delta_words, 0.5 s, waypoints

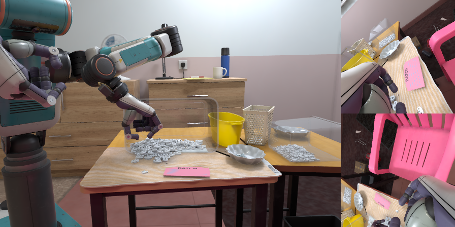R -185 5 423, 57 16 80, 24 91 -35, 10, tips 18 27 104, 18 68 105, 7 36 87, -8 31 79, -18 33 70. L -81 186 649, 0 100 0, -96 0 -29, 7, tips 18 -29 104, 18 -66 105, 6 -36 87, -9 -32 78, -18 -32 70. Camera 285, 0 17 99, 100 2 0

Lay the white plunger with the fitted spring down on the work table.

done
